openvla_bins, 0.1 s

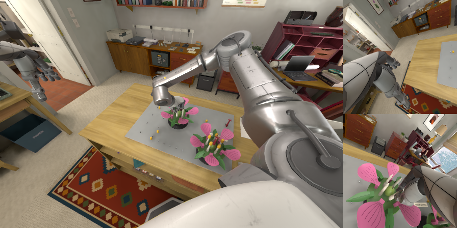R 38 -24 747, 8 62 78, 74 -56 37, 0, tips 17 40 134, 18 59 135, 7 49 68, -11 47 60. L -397 -92 373, 0 68 73, 42 66 -62, 104, tips 9 10 133, 25 -112 135, 6 -113 135, -11 -113 131. Base. Head -25 47. Camera 694, 0 -68 -73

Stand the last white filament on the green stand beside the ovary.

128 130 129 126 127 129 0 128 128 128 128 128 128 128 128 128 128 128 128 128 128 128 128 128 128 255 128 128 128 128 128 128 128 128 128 128 128 128 128 128 128 128 128
